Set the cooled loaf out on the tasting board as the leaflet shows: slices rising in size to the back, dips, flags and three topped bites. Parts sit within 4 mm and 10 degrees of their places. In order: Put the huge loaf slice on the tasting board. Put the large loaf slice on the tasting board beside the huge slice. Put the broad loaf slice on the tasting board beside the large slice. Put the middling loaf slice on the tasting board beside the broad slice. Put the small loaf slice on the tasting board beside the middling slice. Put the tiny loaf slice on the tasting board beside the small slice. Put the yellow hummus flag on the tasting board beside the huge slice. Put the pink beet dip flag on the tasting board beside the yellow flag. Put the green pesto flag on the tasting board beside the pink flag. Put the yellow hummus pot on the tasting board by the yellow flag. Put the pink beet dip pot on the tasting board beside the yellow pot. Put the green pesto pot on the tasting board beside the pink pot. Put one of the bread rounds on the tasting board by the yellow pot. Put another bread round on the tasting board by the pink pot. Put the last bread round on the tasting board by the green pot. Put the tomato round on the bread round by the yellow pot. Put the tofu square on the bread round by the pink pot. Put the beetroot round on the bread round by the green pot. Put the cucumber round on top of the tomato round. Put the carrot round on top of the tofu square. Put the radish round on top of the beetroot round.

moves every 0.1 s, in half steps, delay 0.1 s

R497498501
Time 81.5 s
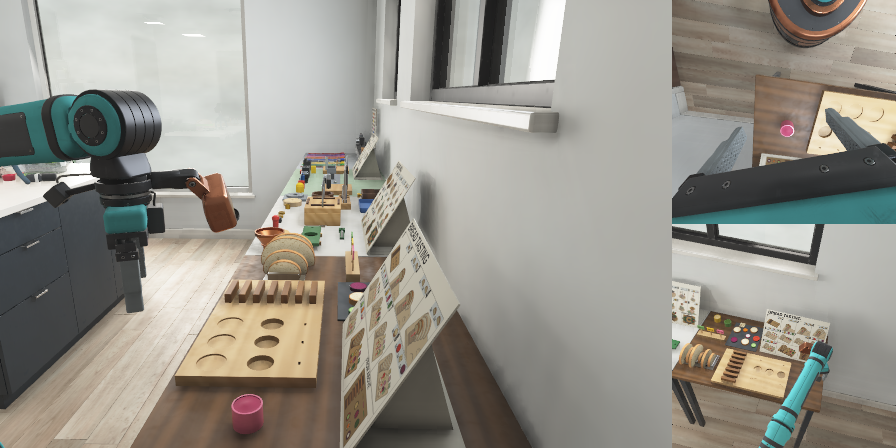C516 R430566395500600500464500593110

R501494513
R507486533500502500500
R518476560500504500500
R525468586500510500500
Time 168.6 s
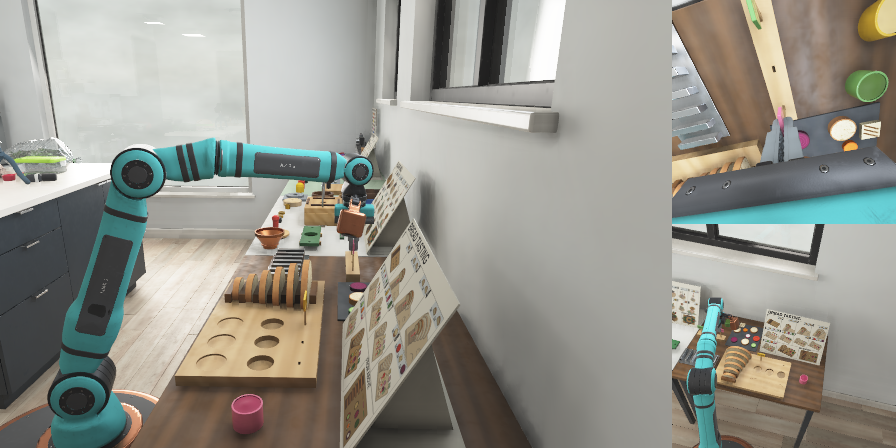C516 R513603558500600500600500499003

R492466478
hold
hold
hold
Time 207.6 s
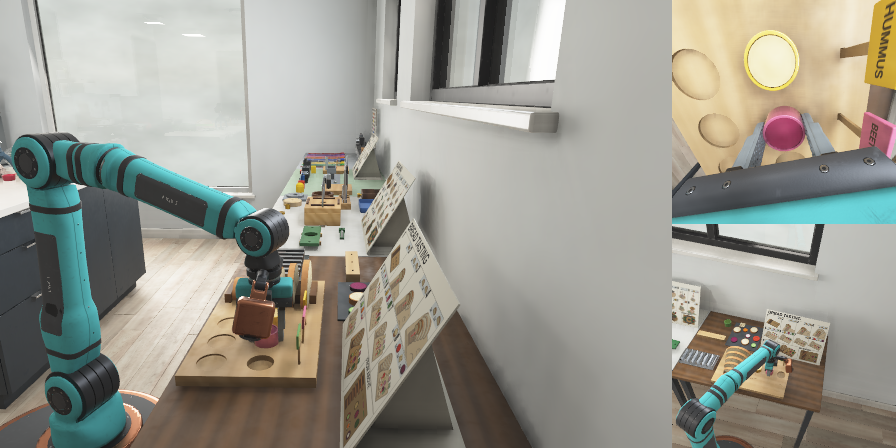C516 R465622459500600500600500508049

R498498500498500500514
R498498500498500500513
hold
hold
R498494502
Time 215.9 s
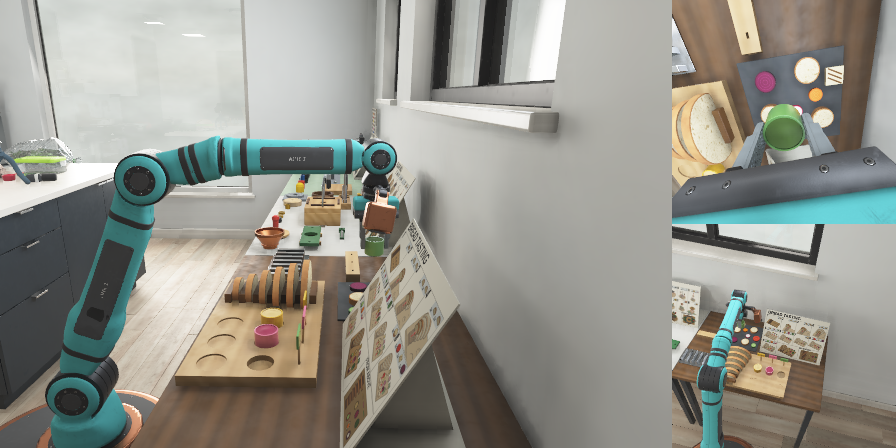C516 R522592520500600500600500508049

R413492383
R415492383
R415494385
R413496385
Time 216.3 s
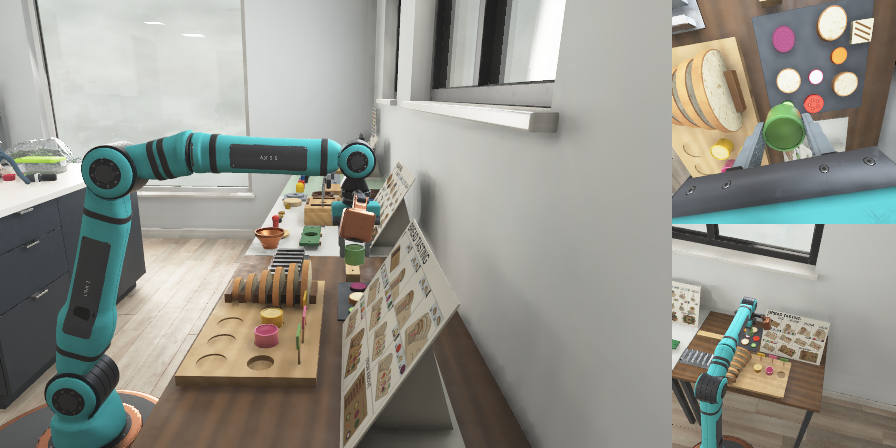C516 R509592501500600500600500508049

R413498385
R413500383
R415504383
R415508383
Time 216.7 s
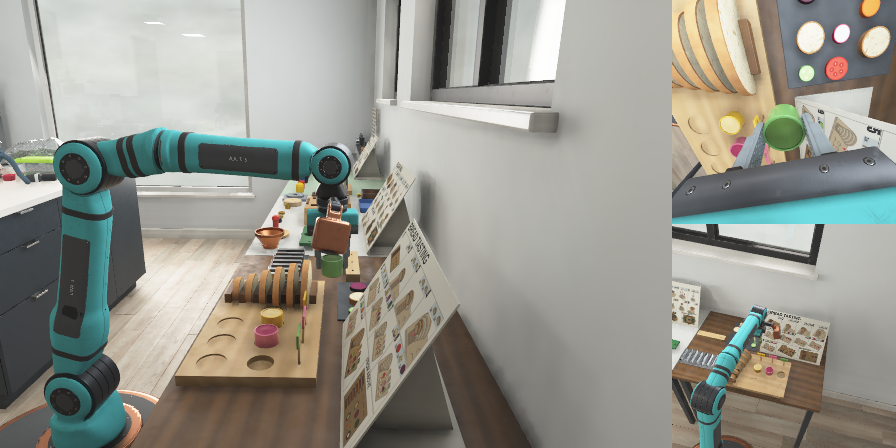C516 R495592482500600500600500508049

R415510385
R415514385
R415520387
R417528387
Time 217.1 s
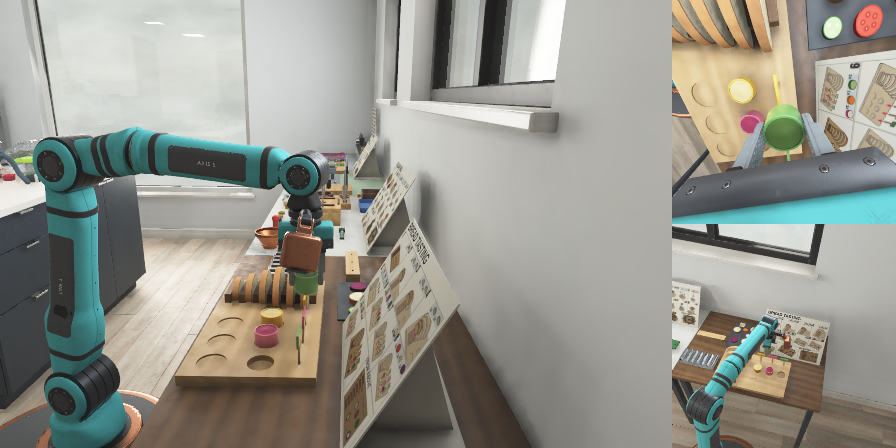C516 R482595464500600501600500508049

R418540389
R422552394
R431568406
R442580421
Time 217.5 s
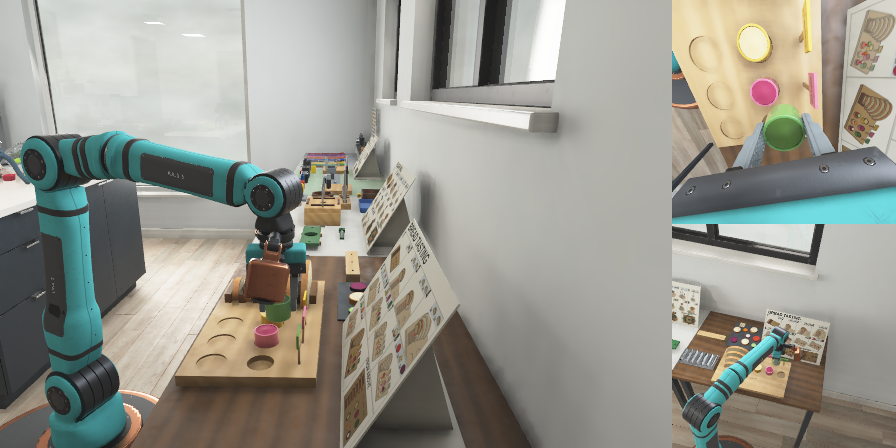C516 R470603446500600501600500508049

R460580447
R476570468
R487544487
R494522496
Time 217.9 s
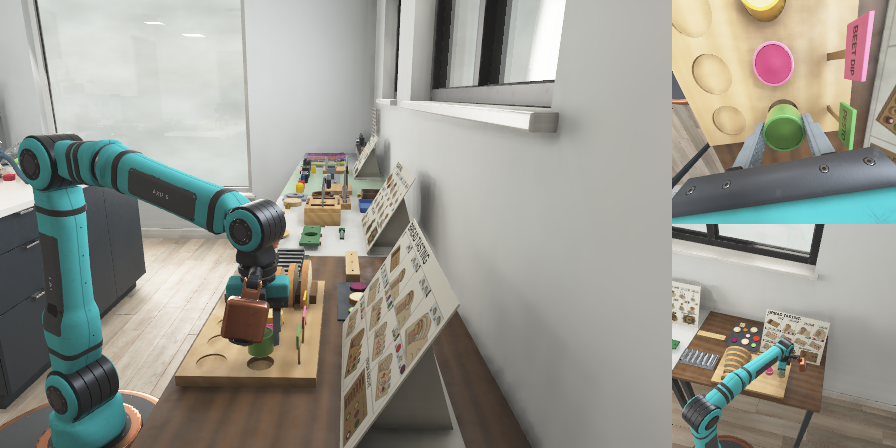C516 R465615439500600500600500508049

hold
hold
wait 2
R498502502
R498508504
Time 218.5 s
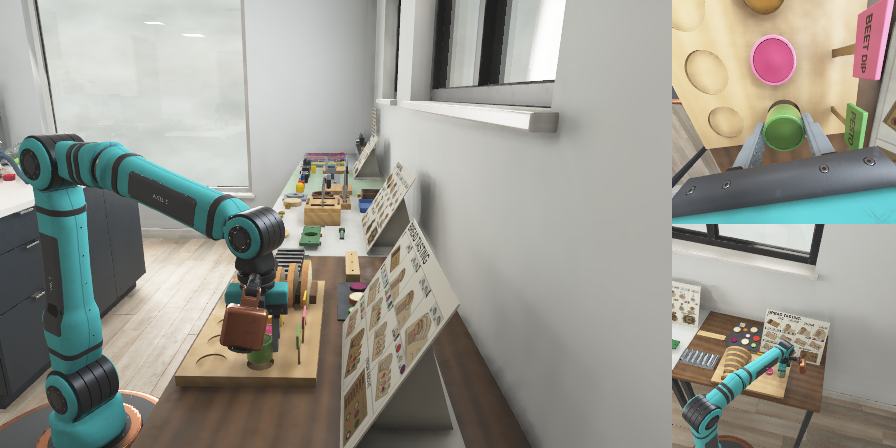C516 R465616439500600500600500508049

R498518504
R498524502
R498524502
R498520500
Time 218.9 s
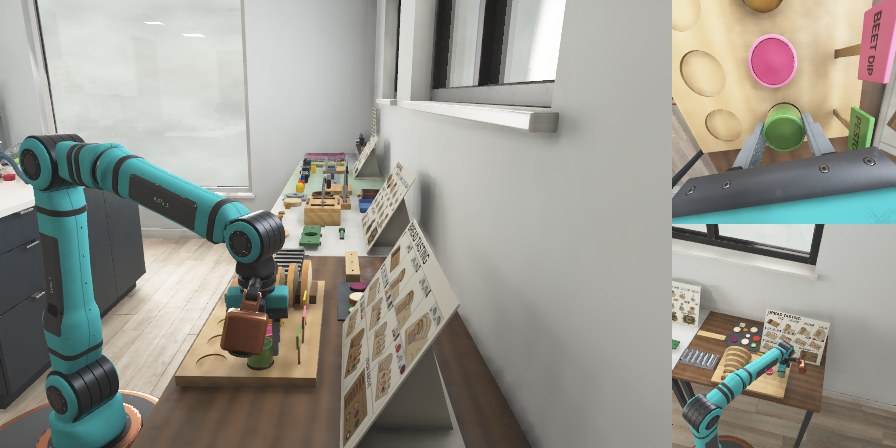C516 R465619439500600500600500508049

R498512502
hold
R496500502
hold
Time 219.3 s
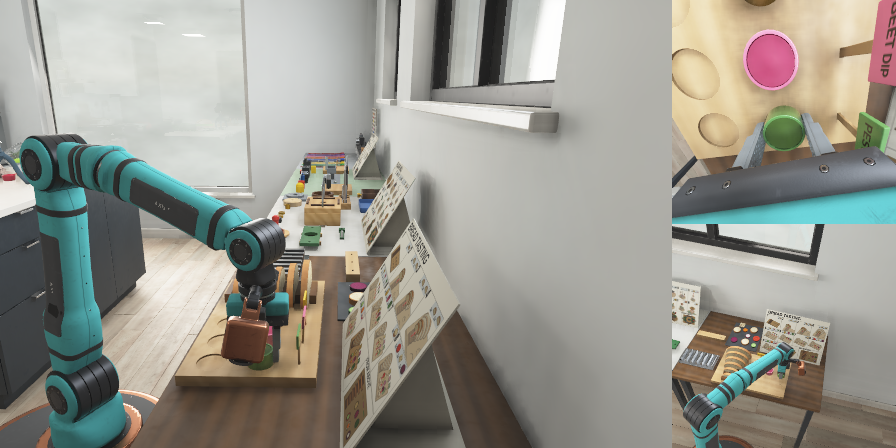C516 R465622439500600500600500508049

hold
R498498500500500500516
hold
hold
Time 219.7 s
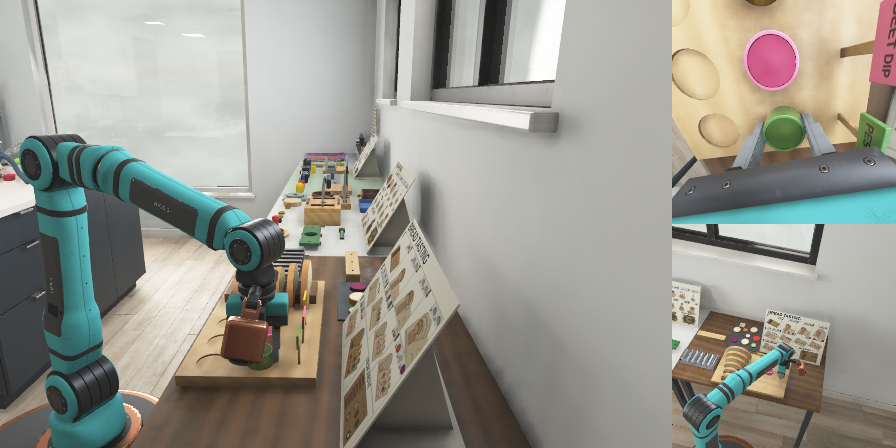C516 R465622439500600500600500508065

hold
R498486502
R498464502
R501432508500502500500
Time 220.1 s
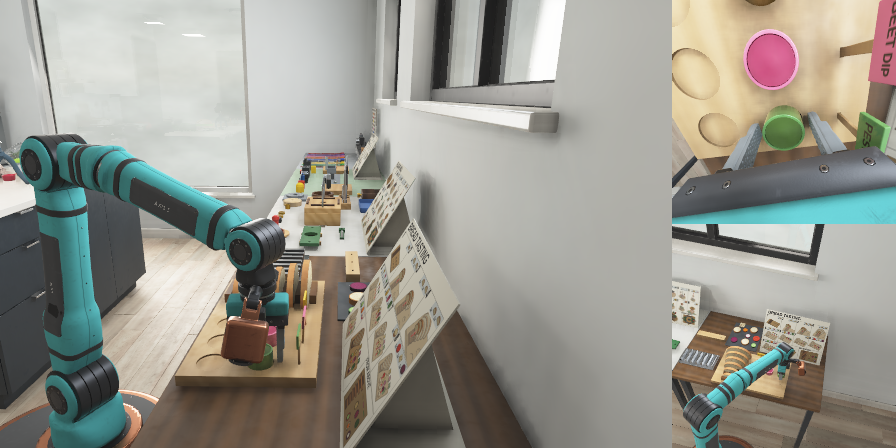C516 R465620439500600500600500508065

R510404521500506500500
R525394542500512500500
R544400569500518500500
R558418591500524500500
